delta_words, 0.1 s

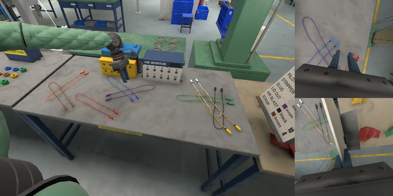R 690 289 429, -20 98 4, 96 20 -20, 4. L -124 486 641, 24 95 -23, -28 -15 -95, 25. Base. Head 19 45. Camera 669, 0 71 71, 100 0 0

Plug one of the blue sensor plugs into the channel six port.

R up 1 away 2 tipaway 0 close 4 L right 31 down 71 away 21 cw 20 tipright 8 B500500500
